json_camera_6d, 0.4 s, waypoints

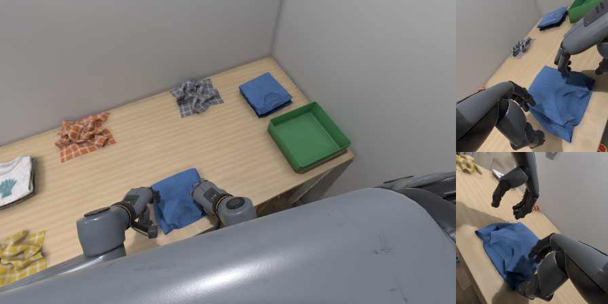R -72 161 664, -6 39 92, -71 -66 23, 50, tips 17 14 124, 27 80 125, 6 80 125, -16 80 121. L -228 177 623, 1 58 81, 1 81 -58, 50, tips 17 -13 123, 27 -80 125, 6 -80 125, -16 -80 121. Base. Camera 721, 0 -46 -89
{"right": {"position": [-0.072, 0.161, 0.664], "rotation": [-0.700, 0.640, -0.318, -0.712, -0.662, 0.234], "gripper": 0.050, "thumb": [0.017, 0.014, 0.124], "index": [0.027, 0.080, 0.125], "middle": [0.006, 0.080, 0.125], "ring": [-0.016, 0.080, 0.121]}, "left": {"position": [-0.228, 0.177, 0.623], "rotation": [1.000, -0.010, -0.004, 0.005, 0.813, -0.583], "gripper": 0.050, "thumb": [0.017, -0.013, 0.123], "index": [0.027, -0.080, 0.125], "middle": [0.006, -0.080, 0.125], "ring": [-0.016, -0.080, 0.121]}, "base": [0.000, 0.000, 0.000]}

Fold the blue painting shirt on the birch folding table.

{"right": {"position": [-0.071, 0.133, 0.655], "rotation": [-0.620, 0.704, -0.346, -0.783, -0.533, 0.321], "gripper": 0.051, "thumb": [0.017, 0.013, 0.123], "index": [0.027, 0.081, 0.124], "middle": [0.006, 0.080, 0.125], "ring": [-0.016, 0.080, 0.121]}, "left": {"position": [-0.228, 0.176, 0.623], "rotation": [1.000, -0.010, -0.004, 0.005, 0.812, -0.583], "gripper": 0.050, "thumb": [0.016, -0.012, 0.123], "index": [0.027, -0.081, 0.125], "middle": [0.006, -0.080, 0.125], "ring": [-0.016, -0.081, 0.121]}, "base": [0.000, 0.000, 0.000]}
